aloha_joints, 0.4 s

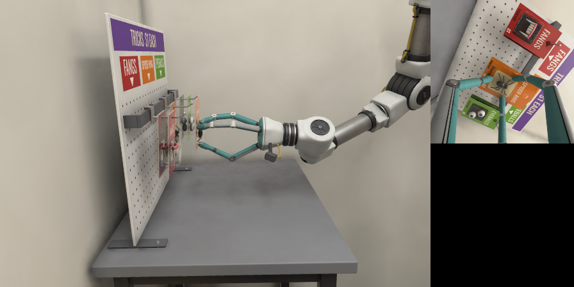R joints -12 16 -5 86 -114 -32 132, 590 -352 1001, 94 -35 7, -7 3 100, 54, tips 0 -32 199, 29 17 199, -29 17 199. Torso joints 545. Base. Camera 808 487 1192, -28 -93 -25, -95 30 -5
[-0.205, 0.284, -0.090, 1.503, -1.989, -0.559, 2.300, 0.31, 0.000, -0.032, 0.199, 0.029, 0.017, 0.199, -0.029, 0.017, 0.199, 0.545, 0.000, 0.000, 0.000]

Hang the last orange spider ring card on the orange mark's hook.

[-0.104, 0.305, -0.111, 1.390, -1.990, -0.554, 2.346, 0.22, 0.000, -0.028, 0.199, 0.018, 0.013, 0.197, -0.020, 0.013, 0.197, 0.545, 0.000, 0.000, 0.000]
